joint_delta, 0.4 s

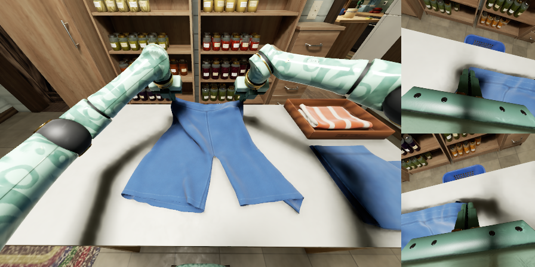R joints 113 30 -100 77 -128 77 31, 717 -184 121, 52 0 -85, -1 -100 0, 3. L joints 88 16 -56 72 77 -107 -104, 719 123 124, 52 -2 -85, -2 -100 2, 3. Torso joints 218. Base. Head 0 46. Camera 202 0 432, 70 0 -72, 0 -100 0

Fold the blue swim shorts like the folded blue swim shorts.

R506507501500505504489498 L505506504504509492500497 B500500500
